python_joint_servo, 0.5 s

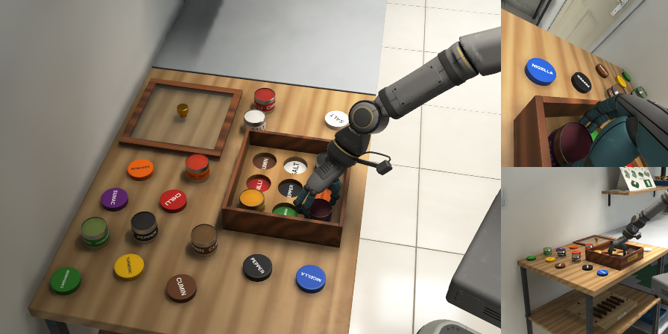R joints 29 31 46 113 19 23 -70, 465 169 877, -1 0 -100, 47 88 0, 51, tips 12 6 105, 18 70 106, 3 70 105. Torso joints 517. Base. Camera 97 966 1887, 39 -58 -72, -83 -55 -1
arm.servo_j([0.514, 0.547, 0.805, 1.969, 0.335, 0.399, -1.227])
arm.gripper.move(0.051)
arm.move_thumb(0.012, 0.006, 0.105)
arm.move_index(0.018, 0.070, 0.106)
arm.move_middle(0.003, 0.070, 0.105)
torso.move(0.517)
base.move(0.000, 0.000, 0.000)

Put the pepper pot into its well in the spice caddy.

arm.servo_j([0.559, 0.416, 0.849, 1.939, 0.371, 0.534, -1.179])
arm.gripper.move(0.070)
arm.move_thumb(0.013, -0.003, 0.105)
arm.move_index(0.018, 0.081, 0.106)
arm.move_middle(0.003, 0.081, 0.105)
